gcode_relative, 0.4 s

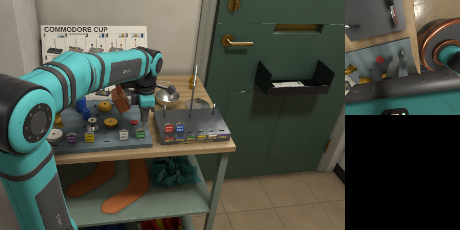R 488 -154 876, 1 -1 -100, -96 -27 0, 19. Camera -502 -244 1590, 82 0 -57, 5 -100 8

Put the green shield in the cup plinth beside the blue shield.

G91 G1 X-0.8 Y3.3 Z-2.4 A0.0 B0.0 C0.3 S19.1
